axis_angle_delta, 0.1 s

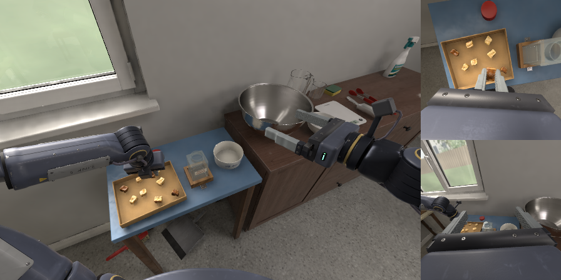R 388 -167 427, 74 66 -16, 65 -75 -8, 110. L 437 210 158, 30 5 -95, 19 -98 1, 18. Base. Camera 53 2 706, 71 1 -71, 2 -100 0

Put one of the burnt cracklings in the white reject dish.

right position: 0.0 0.0 0.0
left position: 3.3 -4.1 2.1; rotation: -0.05 -0.18 -0.98 5.5; gripper: 1.0
base: 0.0 0.0 0.0
